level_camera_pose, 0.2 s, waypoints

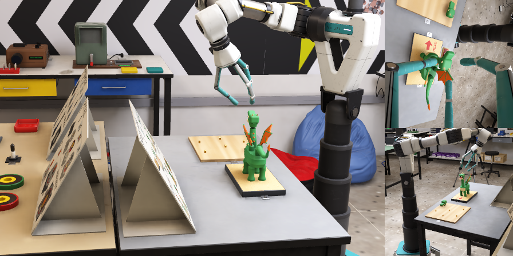R 185 436 1774, 44 86 25, 90 -42 -12, 53, tips 0 -34 199, 28 16 198, -28 16 199. Base. Camera 709, 1 29 96, 100 -3 0
R546609693544586525590458488053t500500500i500500500m500500500 B500500500

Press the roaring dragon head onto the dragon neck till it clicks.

R551609695512599507596490472049t500503501i498499501m501499501
